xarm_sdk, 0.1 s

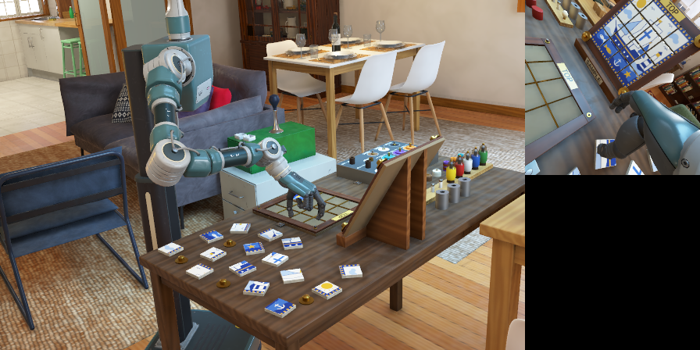R 464 -180 863, 0 0 -100, 100 -6 0, 70, tips 15 4 124, 24 89 126, 6 89 125, -10 40 66, -21 39 59. Base. Camera 812 -1814 1605, -26 90 -34, 97 25 -7
arm.set_servo_cartesian([463.7, -180.0, 862.6, 179.8, 0.1, 86.6])
arm.set_gripper_position(624)
arm.move_thumb(15.1, 4.0, 124.3)
arm.move_index(23.9, 89.4, 125.7)
arm.move_middle(6.3, 89.4, 125.4)
arm.move_ring(-9.5, 40.0, 66.2)
arm.move_little(-21.5, 39.5, 59.2)
base.move(0.0, 0.0, 0.0)

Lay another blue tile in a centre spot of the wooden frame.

arm.set_servo_cartesian([464.2, -179.6, 862.2, 179.8, 0.1, 86.6])
arm.move_thumb(15.1, 4.0, 124.4)
arm.move_index(23.9, 90.0, 125.7)
arm.move_middle(6.3, 89.7, 125.5)
arm.move_ring(-9.6, 40.0, 66.2)
arm.move_little(-21.3, 39.5, 58.5)
base.move(8.8, 1.2, -6.6)
